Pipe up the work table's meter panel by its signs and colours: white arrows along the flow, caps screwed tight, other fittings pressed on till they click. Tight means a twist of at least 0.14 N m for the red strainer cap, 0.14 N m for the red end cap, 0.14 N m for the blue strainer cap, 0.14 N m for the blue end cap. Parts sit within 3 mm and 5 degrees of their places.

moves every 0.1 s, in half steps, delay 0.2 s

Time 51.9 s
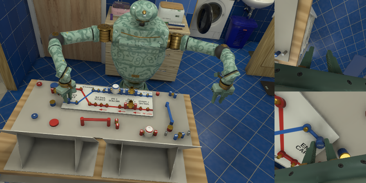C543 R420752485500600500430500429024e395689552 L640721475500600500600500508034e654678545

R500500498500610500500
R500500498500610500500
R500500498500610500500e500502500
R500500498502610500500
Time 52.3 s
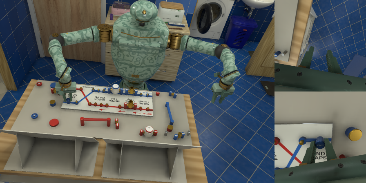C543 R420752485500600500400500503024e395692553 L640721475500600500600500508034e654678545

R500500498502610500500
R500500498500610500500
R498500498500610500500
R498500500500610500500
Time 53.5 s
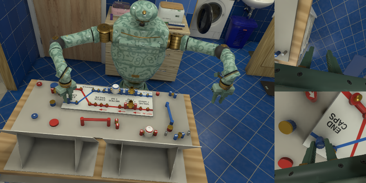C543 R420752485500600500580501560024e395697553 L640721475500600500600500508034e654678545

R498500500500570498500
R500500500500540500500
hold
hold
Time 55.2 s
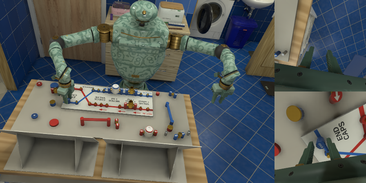C543 R420752485500600500508500600035e395695552 L640721475500600500600500508034e654678545

R500498500498392500500
R500500500500390500500e500484498
R500498500500390500500
R500498502498392500500
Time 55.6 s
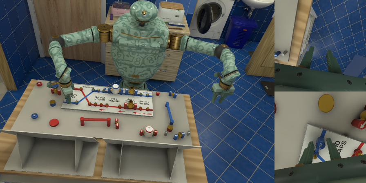C543 R420752485500600500433500574035e395693552 L640721475500600500600500508034e654678545

R500498502498392500500
R500500502500392500500
R500498500500392500500
R500500500498392500500
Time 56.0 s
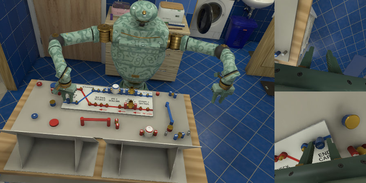C543 R420752485500600500400500502035e395691552 L640721475500600500600500508034e654678545

R500498500498392500500
R500498502500392500500
R500498500500392500500
R498500500498392500500
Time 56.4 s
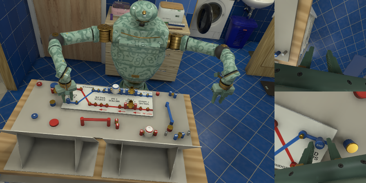C543 R420752485500600500430500429035e395689552 L640721475500600500600500508034e654678545

R500500502500390500500
R500498502500390500500
R500498500500392500500e502486498
R500500500500398500500
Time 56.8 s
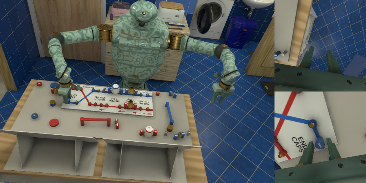C543 R420752485500600500504500400035e395688552 L640721475500600500600500508034e654678545

R500498502500430500500
R498500502500464500477
hold
R500500500500506500500
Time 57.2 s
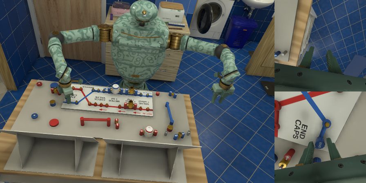C543 R420752485500600500555500416024e395686552 L640721475500600500600500508034e654678545

R500500500500534500500
R500500500500558500500
R500500500500582500500
R500500500500598500500
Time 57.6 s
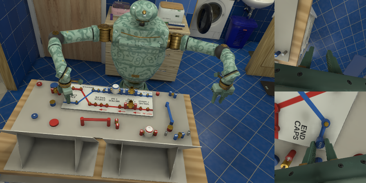C543 R420752485500600500535500406024e395687552 L640721475500600500600500508034e654678545

R500500500500604500500
R500500500500604500500
R500500498500606500500
R500500498500606500500
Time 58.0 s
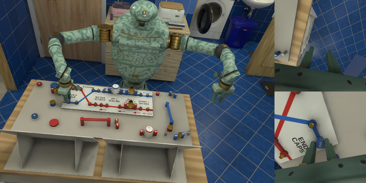C543 R420752485500600500462500408024e395689552 L640721475500600500600500508034e654678545

R500500498500606500500e500502500
R500500498500606498500
R498500496502604498500
R498500496502604498500
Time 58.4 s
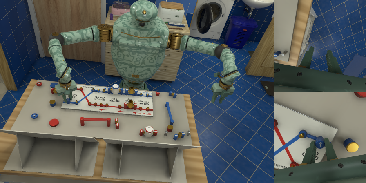C543 R420752486500600500408499462024e395690553 L640721475500600500600500508034e654678545

R498500496500606500500
R498500496498606500500
R498500496500606500500
R496500496500606500500
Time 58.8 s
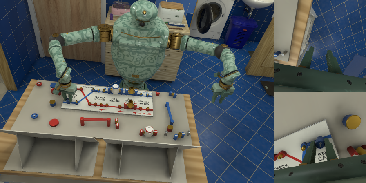C543 R421752486500600500408500538024e395692552 L640721475500600500600500508034e654678545

R496500496500606502500
R496500496500606502500
R496500496500606502500e500502500
R496500498500606502500
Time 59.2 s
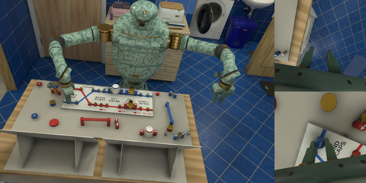C543 R421753485501600500462500592024e395694553 L640721475500600500600500508034e654678545

R494500498500606502500
R494500498502604500500
R494500498502606500500
R496498500502604500500
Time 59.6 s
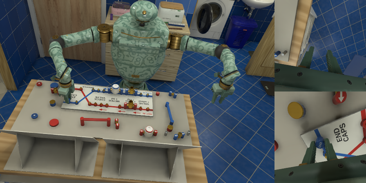C543 R421753485501600500538500592024e395696553 L640721475500600500600500508034e654678545

R496498500502588500500
R496498500502568500500
R496498500502552500500
R496498500502538500500
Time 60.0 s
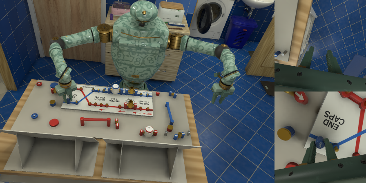C543 R421753485500600500586500551024e395698553 L640721475500600500600500508034e654678545

R496498500500522500500
hold
hold
R496500500500502500513
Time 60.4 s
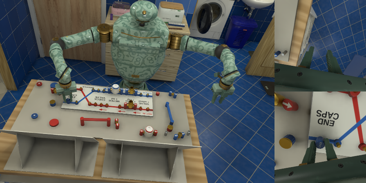C543 R421753485500600500594500535024e395698553 L640721475500600500600500508034e654678545

hold
R498500502
R500494502
R500478502
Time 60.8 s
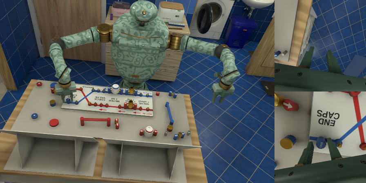C543 R420753485500600500594500535037e395698553 L640721475500600500600500508034e654678545

R496462506500494500504
R475454523500472500500
R452454542500448500500
R436466556500432500500
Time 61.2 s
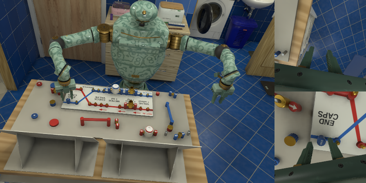C543 R418746487500600500590500543041e394695555 L640721475500600500600500508034e654678545

R430480563500422500500
R428488561500422500500
R434494557500428500500
R452506542500446502500
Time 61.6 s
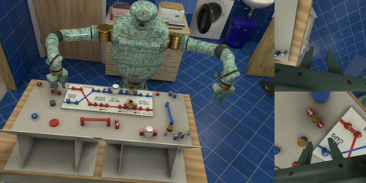C543 R403741500501600500555500584041e388691570 L640721475500600500600500508034e654678545

R471514527500466502500
R486510513500484500500
hold
hold
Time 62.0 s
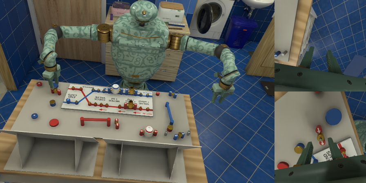C543 R396743506500600500529500596041e387690578 L640721475500600500600500508034e654678545

hold
hold
R502512500500498500500
R502526502
R502542502500498500500
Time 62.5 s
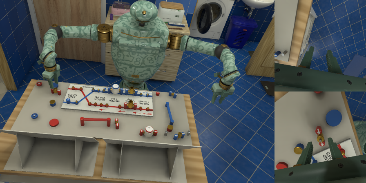C543 R396744506500600500529500596041e387690578 L640721475500600500600500508034e654678545

R500550500
R500544500
R500532502
R500518502
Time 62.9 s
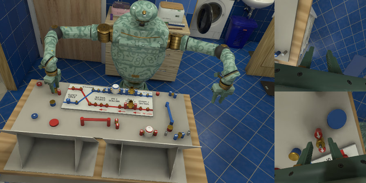C543 R396753506500600500528500596041e387691577 L640721475500600500600500508034e654678545

R500508502
hold
hold
R500498500500500500469
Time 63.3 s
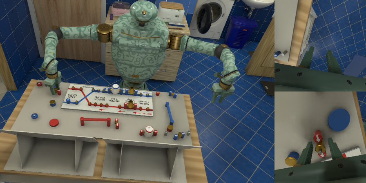C543 R396756506500600500528500596041e387692577 L640721475500600500600500508034e654678545

hold
hold
hold
hold
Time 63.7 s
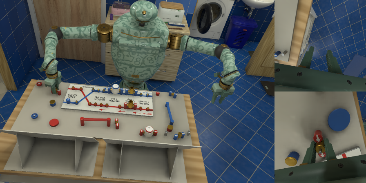C543 R396756506500600500528500596022e387692577 L640721475500600500600500508034e654678545

hold
R506482500500496500500
R520464497500486500500
R554458492500464500500
R588460487500440500500
R607470482500426500500e508500454
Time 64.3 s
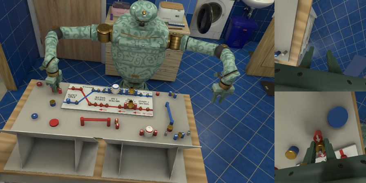C543 R402750505500600500515500599022e387691576 L640721475500600500600500508034e654678545

R617478482500420500500e514496439
R619482481500418500500
R619484481500418498500
R619484479500418498500
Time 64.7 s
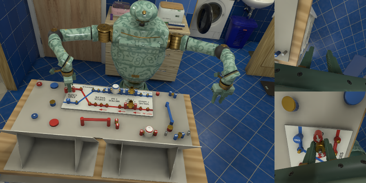C543 R426745501499600500457499590022e390691563 L640721475500600500600500508034e654678545

R619484479500418498500
R619484481498418498500
R619484481498418498500
R619482481500418498500
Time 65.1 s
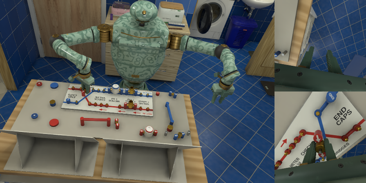C543 R452742496500600500412500548022e399691545 L640721475500600500600500508034e654678545

R619484479500418500500
R621484479498418498500
R621482481500418498500
R619482481500418498500
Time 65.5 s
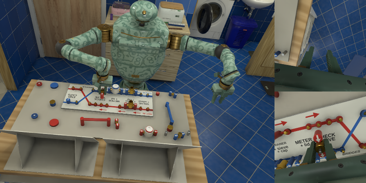C543 R478739491499600500401499488022e416687526 L640721475500600500600500508034e654678545

R619484479500418498500
R619484479500418498500
R621482479498418496500
R621486479498418496500
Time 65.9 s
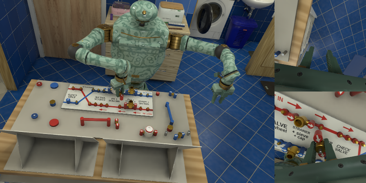C543 R505735487499600501427500432022e438681514 L640721475500600500600500508034e654678545

R617492480498420498500
R605516480500428498500
R589540483500438498500
R556550490498462498500
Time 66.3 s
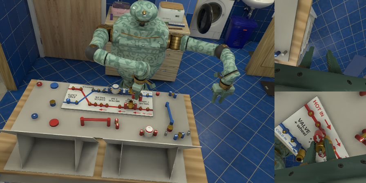C543 R530735482499600501478500403022e463678510 L640721475500600500600500508034e654678545

R522544495498486496500
R502526498
R498508498500500498500
hold
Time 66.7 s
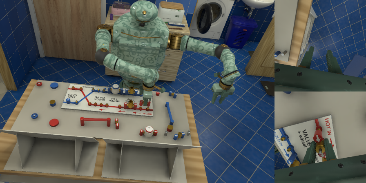C543 R537744481500600500495500400022e471683509 L640721475500600500600500508034e654678545

hold
R500504500500500500500
R502510500500498500500
R502512502
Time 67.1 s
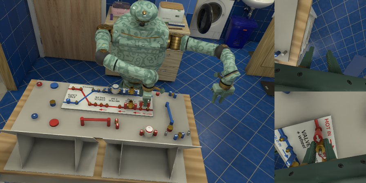C543 R537745481500600500496500400022e471684509 L640721475500600500600500508034e654678545

R502512502
R500514502
R500518502
R500520502
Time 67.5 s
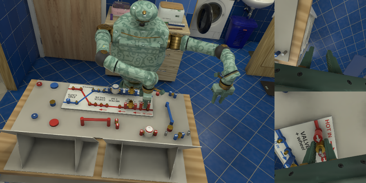C543 R537748481500600500496500400022e471686509 L640721475500600500600500508034e654678545

R500518500
R500518500
R500522500
R500522500
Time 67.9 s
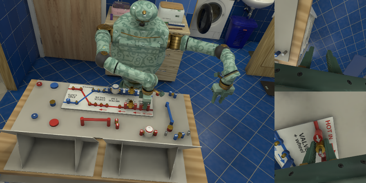C543 R538751481500600500496500400022e472687509 L640721475500600500600500508034e654678545

hold
hold
R498510500
R498500500
R498496500
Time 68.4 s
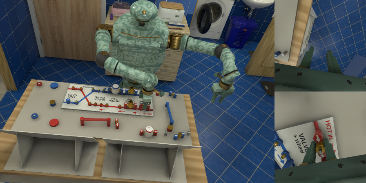C543 R538751481500600499496499400022e472687509 L640721475500600500600500508034e654678545

hold
R500494500
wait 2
R500496500502500500513
hold
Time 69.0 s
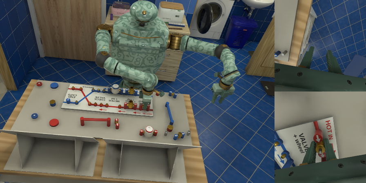C543 R538751481500600499496499400022e472687509 L640721475500600500600500508034e654678545

hold
R498496502
R498480502
R500460504500498500500
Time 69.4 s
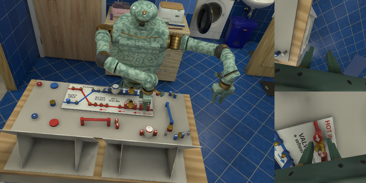C543 R538750481500600500496500400035e472687509 L640721475500600500600500508034e654678545

R509440518500494500500
R521432535500488500508
R540458565500478500500
R555496590500468500500e530498505
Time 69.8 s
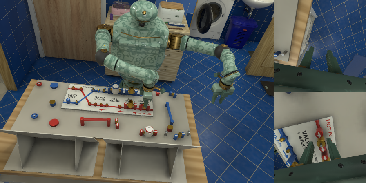C543 R539741483500600500499500400035e472679510 L640721475500600500600500508034e654678545

R562516602500464500500e542516504
R562522602500464500500
R558528596500464500500
R553530588500468500500
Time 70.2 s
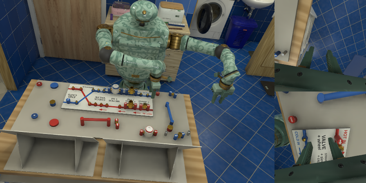C543 R551740502500600500523500403043e481681511 L640721475500600500600500508034e654678545

R538528565502478500500
R524524539502486500500
R511516518
hold
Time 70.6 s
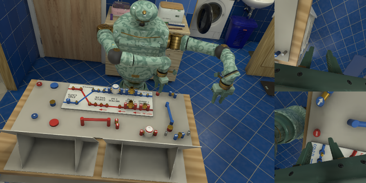C543 R561746518499600500542500409043e491684513 L640721475500600500600500508034e654678545

hold
hold
hold
R498508500
R500518500
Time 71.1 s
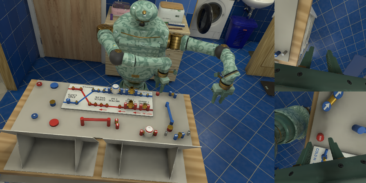C543 R562747519500600500544500410043e491684514 L640721475500600500600500508034e654678545

R500530500
R500538502
R500534502
R500524502
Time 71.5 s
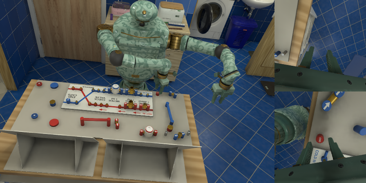C543 R562753519500600500544501410043e491688514 L640721475500600500600500508034e654678545

R500512500
R500506500
hold
hold
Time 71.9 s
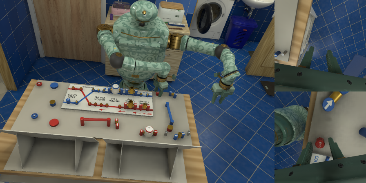C543 R562757519500600500544501410043e492690514 L640721475500600500600500508034e654678545

R498498500500500498469
hold
hold
R500500502
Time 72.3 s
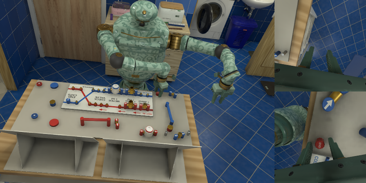C543 R562757519500600500544500410024e491690513 L640721475500600500600500508034e654678545

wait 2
R500488502
R500472502
R500450502
R498434500e498464500
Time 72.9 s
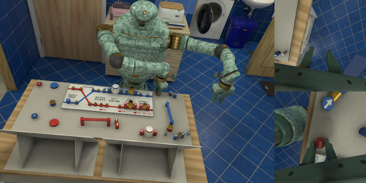C543 R562756519500600500544500410024e491689513 L640721475500600500600500508034e654678545

R498428500500500502500e498462502
R498430502
R500446502
R500464500
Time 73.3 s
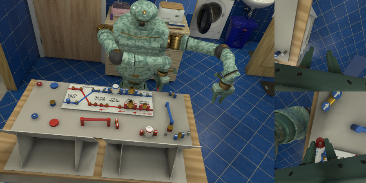C543 R562742519500600500544500410024e490680514 L640721475500600500600500508034e654678545

R500482500
hold
hold
hold
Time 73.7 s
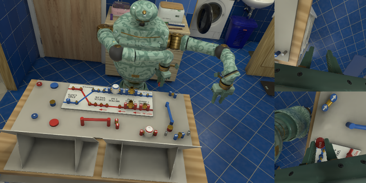C543 R562735519500600500544500410024e490677514 L640721475500600500600500508034e654678545

B500494500
B500482500
B500470500
B500459500
B500450500
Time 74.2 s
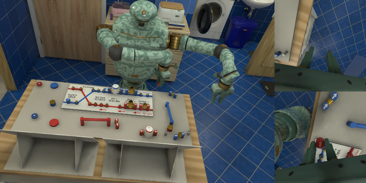C543 R558735520499600500544501410024e484677515 L636722475500600500600500508034e647678545

B500443501
B500438501
B500436500
B500436500
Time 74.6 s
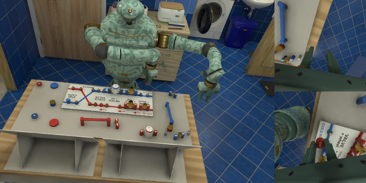C543 R535735520500600500544501410024e460677515 L613721476500600500600500508034e623678547

B500440500
B500445500
B500453500
B500463500
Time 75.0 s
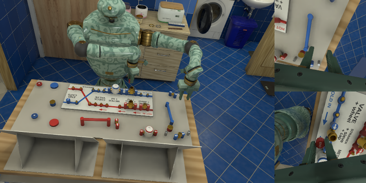C543 R508735521500600500544500410024e433677516 L585721477500600500600500508034e596678548

B500475500
B500487500
hold
hold
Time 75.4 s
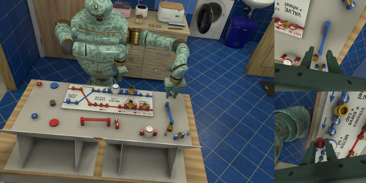C543 R493735522500600500544500410024e421677517 L571721478501600500600499508034e585678548

hold
hold
R496498500500498500500
R482500499500490500500
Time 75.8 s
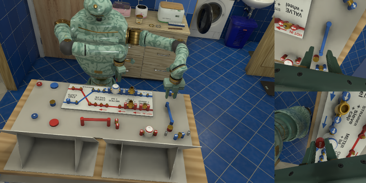C543 R493735522500600500544500410024e422677517 L571721478500600500600500508034e585678548

R460504497500478500500
R428506493500460500500
R400508492500444500500
R386510490500436500500
